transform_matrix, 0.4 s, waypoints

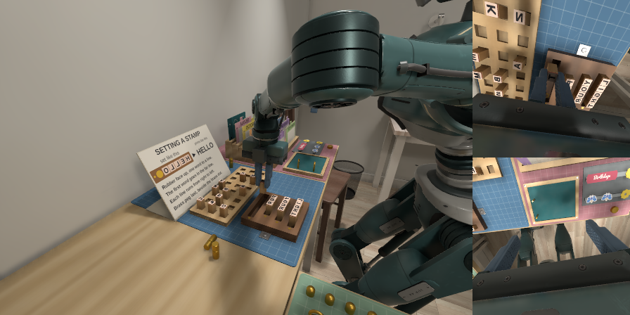R 331 -118 232, 0 0 -100, 0 -100 0, 110. L 425 181 69, 1 0 -100, -100 10 -1, 15. Base. Camera 281 717 387, 35 -84 -40, -92 -38 -1
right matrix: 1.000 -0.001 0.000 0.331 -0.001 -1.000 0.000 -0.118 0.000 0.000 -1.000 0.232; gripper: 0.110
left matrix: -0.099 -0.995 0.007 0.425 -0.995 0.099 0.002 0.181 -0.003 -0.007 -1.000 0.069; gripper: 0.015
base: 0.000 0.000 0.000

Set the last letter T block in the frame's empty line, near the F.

right matrix: 1.000 0.000 0.000 0.331 0.000 -1.000 0.000 -0.118 0.000 0.000 -1.000 0.231
left matrix: -0.101 -0.995 0.006 0.419 -0.995 0.101 0.003 0.181 -0.003 -0.005 -1.000 0.061; gripper: 0.000
